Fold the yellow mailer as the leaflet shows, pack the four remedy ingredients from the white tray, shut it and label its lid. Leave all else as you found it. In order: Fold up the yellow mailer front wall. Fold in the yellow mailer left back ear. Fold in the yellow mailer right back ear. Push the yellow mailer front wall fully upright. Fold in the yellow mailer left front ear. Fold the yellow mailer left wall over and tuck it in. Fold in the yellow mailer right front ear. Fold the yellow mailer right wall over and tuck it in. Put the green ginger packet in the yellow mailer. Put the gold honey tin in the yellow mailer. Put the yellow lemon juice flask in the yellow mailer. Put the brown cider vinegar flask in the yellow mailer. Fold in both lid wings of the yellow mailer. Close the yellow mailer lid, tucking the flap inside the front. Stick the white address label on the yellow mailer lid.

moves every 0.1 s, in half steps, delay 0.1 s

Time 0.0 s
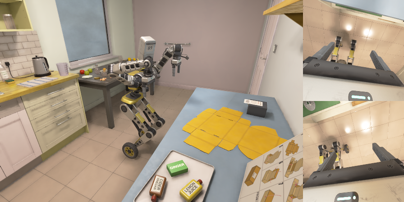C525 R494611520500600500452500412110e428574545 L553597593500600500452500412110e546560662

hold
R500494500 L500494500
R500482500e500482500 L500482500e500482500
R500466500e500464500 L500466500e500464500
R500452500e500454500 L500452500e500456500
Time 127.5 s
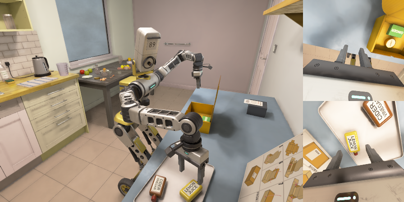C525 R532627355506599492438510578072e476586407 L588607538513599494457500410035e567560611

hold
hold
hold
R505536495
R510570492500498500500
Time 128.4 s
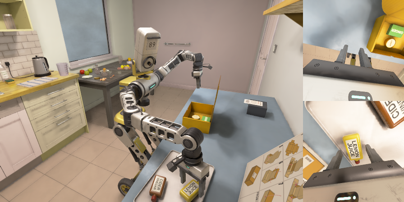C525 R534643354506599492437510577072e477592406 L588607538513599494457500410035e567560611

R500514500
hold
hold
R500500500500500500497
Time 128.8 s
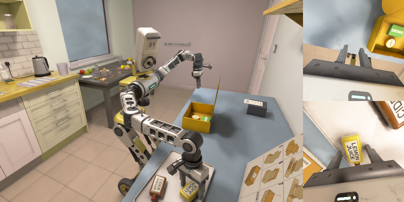C525 R534645354506599492437510577069e477593406 L588607538513599494457500410035e567560611

hold
R500500500500500500497
hold
R500500500500500500497
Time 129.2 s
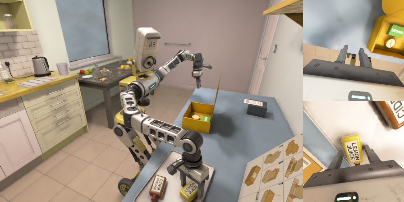C525 R534645354506599492437510577066e477593406 L588607538513599494457500410035e567560611

hold
R500500500500500500497
hold
R500500500500500500497
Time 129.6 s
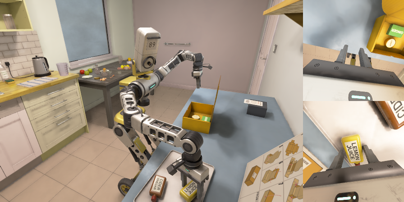C525 R534645354506599492437510577060e477593406 L588607538513599494457500410035e567560611

hold
R500500500500500500497
hold
R500500500500500500497
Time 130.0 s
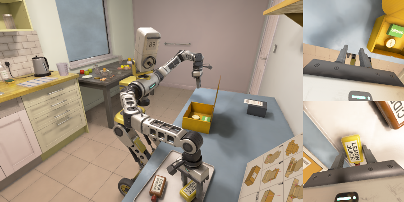C525 R534645354507599492437510577054e477593406 L588607538513599494457500410035e567560611

hold
R500500500500500500497
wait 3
R500470500
R502440502
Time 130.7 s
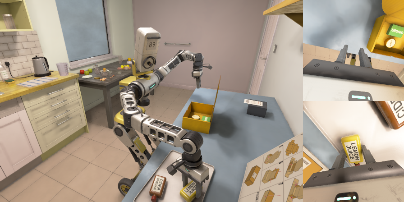C525 R534645354506599492437510577050e477592406 L588607538513599494457500410035e567560611

R506426518500492500500
R510432539500482500500
R514448558502472500500
R516466573502466500500
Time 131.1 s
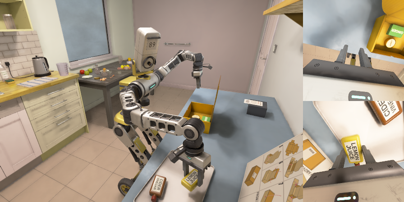C525 R536630359507599493431510571050e475587406 L588607538513599494457500410035e567560611

R518478582502464500500
R518480586502462502500
R517480590502462502500
R516480594502462500500
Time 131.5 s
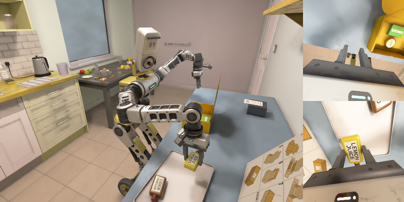C525 R540625379508600496412509547050e470587406 L588607538513599494457500410035e567560611

R513480595502464500500e494488501
R515482598502464500500
R516484600502462500500
R516484600502462500500
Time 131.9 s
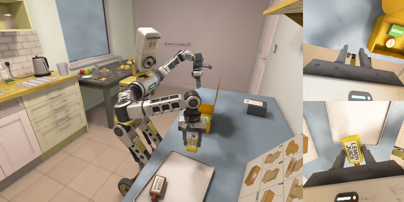C525 R543621400508600498403508521050e469585406 L588607538513599494457500410035e567560611

R516484602502462500500
R518486602502464502500
R520488603500464502500
R522488603500462500500e540478513
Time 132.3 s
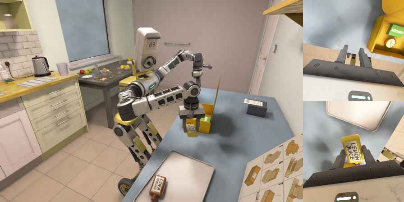C525 R547618419507600501400507497050e476583407 L588607538513599494457500410035e567560611

R521490605500462500500
R524490604500464502500
R528494603500464502500
R531496601500462502500
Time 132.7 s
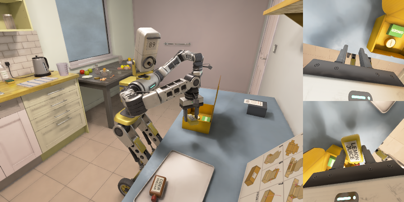C525 R552616442506600502405506470050e487579412 L588607538513599494457500410035e567560611

R532496602500462500500
R537496601500462500500
R540500595500464502500e573484551
R545502592498464502500
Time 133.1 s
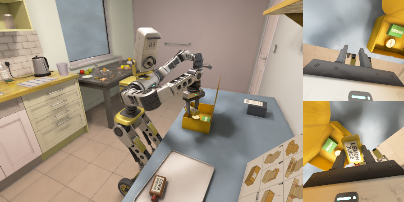C525 R559615463505600502417505444050e503576421 L588607538513599494457500410035e567560611

R550504589498464502500
R554506588498462502500
R559510583498462502500
R564514578498464502500
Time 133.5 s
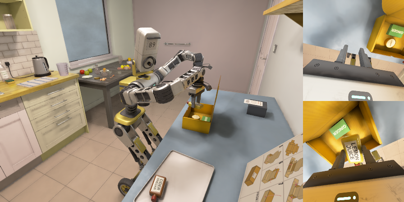C525 R571616482502600501435502424050e519575436 L588607538513599494457500410035e567560611

R566524570498466502500
R562538561498468502500
R540568540498478502500
R519592517
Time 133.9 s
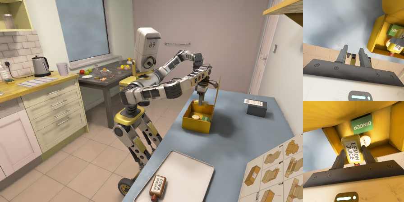C525 R584623497500600500456500410050e529580452 L588607538513599494457500410035e567560611

R506594501
R500580498
R500558498
R500538500
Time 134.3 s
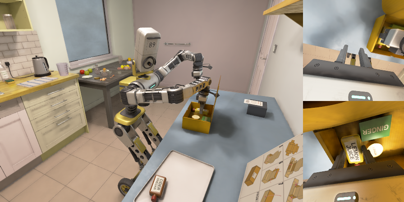C525 R585642498500600499457499410050e530589451 L588607538513599494457500410035e567560611

R500518500
R498506500500498500507
hold
R500502498500500500500
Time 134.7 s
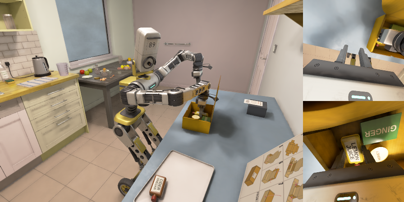C525 R585645498500600500458500409057e530590450 L588607538513599494457500410035e567560611

hold
hold
hold
R500466500
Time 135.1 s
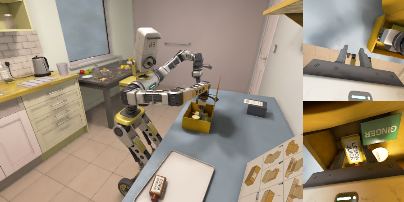C525 R585645497500600500457500409057e530590450 L588607538513599494457500410035e567560611

R500432500
R497406497
R489402487500504500500
R469426456500512500500e472454461
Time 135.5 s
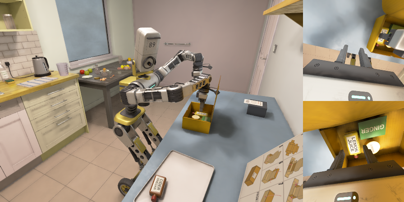C525 R584628496500600500457500410057e529581450 L588607538513599494457500410035e567560611

R449458427498518500500
R438482410498522500500
R437492408498522500500
R440498404498524500500
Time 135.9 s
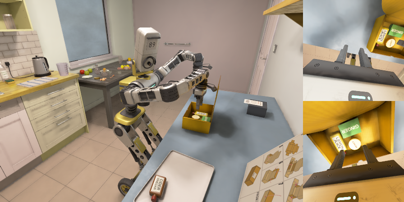C525 R572622479501600498444499417057e517577433 L588607538513599494457500410035e567560611

R440500402498526500500
R442502401498526502500
R444504401498526502514
R447504400498528502500
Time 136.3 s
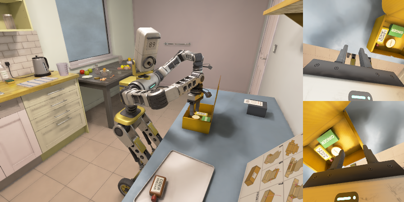C525 R559622458501600497429499430063e501579418 L588607538513599494457500410035e567560611

R447506400498528500500e416508452
R449506400496530499500e417506461
R449506400496530499500
R449508398496530501500
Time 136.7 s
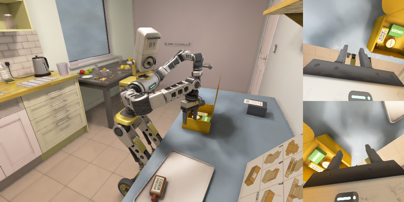C525 R548623437501600495415498447071e483581410 L588607538513599494457500410035e567561611

R449508398496530501500
R449508398496532499500
R449508400496532499500
R447508400496532499500
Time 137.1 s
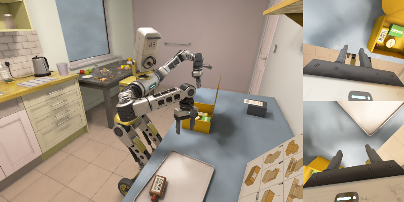C525 R537625415500600492405497468071e468586406 L588607538513599494457500410035e567560611

R447508400496532499500
R447506400494532499500e449508499
R444506401494534499500e451506501
R444506403494534499500
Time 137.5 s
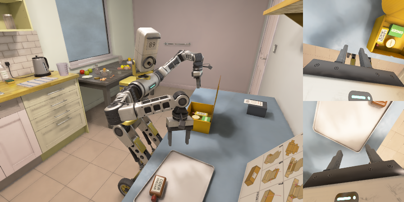C525 R525626394499599489400498492071e456588405 L588607538513599494457500410035e567560611

R442506403496534499500
R440504404496534499500
R437502406494536499500
R435502407494536501500
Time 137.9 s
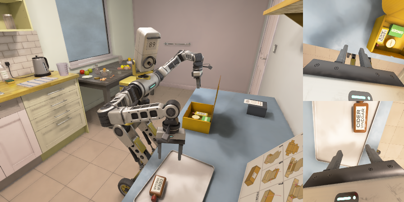C525 R512627373497599487402499518071e449591406 L588607538513599494457500410035e567560611

R440502413494532501500
R461502446496520499500
R486500480
L500500500
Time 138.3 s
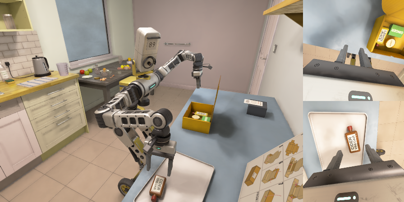C525 R503628361495599486406500533071e447592406 L588607538513599494457500410035e567560611

hold
hold
hold
R501536494
R503570488
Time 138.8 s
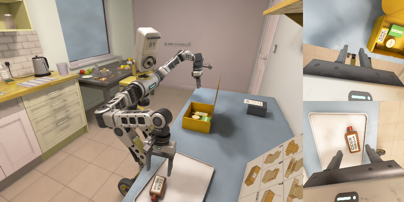C525 R503630361495599485406500533071e447592406 L588607538513599494457500410035e567560611

R499576487
R498560491
R497540495
R498526498
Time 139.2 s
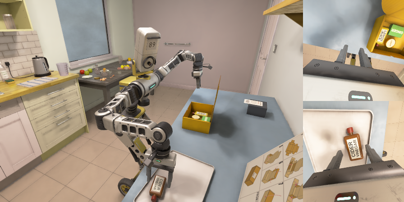C525 R503643359495599485406500533071e446595406 L588607537513599494457500410035e567560611

R498512498
hold
hold
R500500500500500500497
